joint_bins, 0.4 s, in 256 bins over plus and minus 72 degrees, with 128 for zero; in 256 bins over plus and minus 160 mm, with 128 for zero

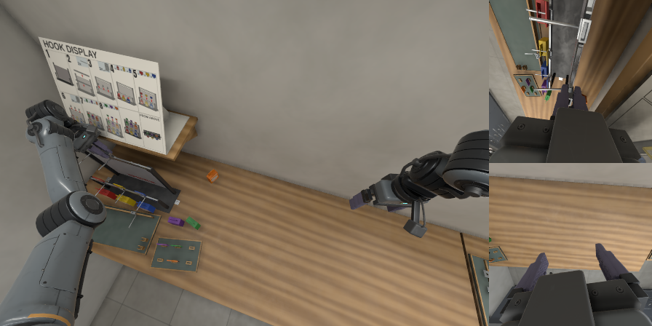R joints -34 127 24 125 -60 16 148, 391 -348 427, 0 0 -100, 0 -100 0, 94. L joints 51 25 33 42 -10 -108 47, 566 578 319, -5 -23 -97, 97 -25 1, 12. Torso joints 633. Head 4 62. Camera 224 4 948, 47 3 -88, 7 -100 0

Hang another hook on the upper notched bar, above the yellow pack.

128 128 128 128 128 128 128 255 125 127 132 130 127 130 126 0 128 128 128
